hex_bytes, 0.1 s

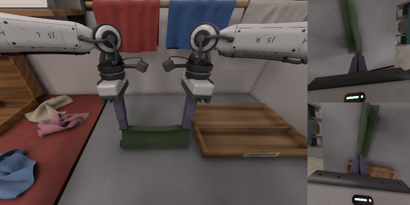R 110 308 288, -5 99 -14, -1 14 99, 2. L -103 310 287, 4 99 -14, 0 -14 -99, 2. Base. Camera 412, 0 60 80, 100 0 0

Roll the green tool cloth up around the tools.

80085D81E81F7F3802F997FD7A38217E1800800F9D800800800
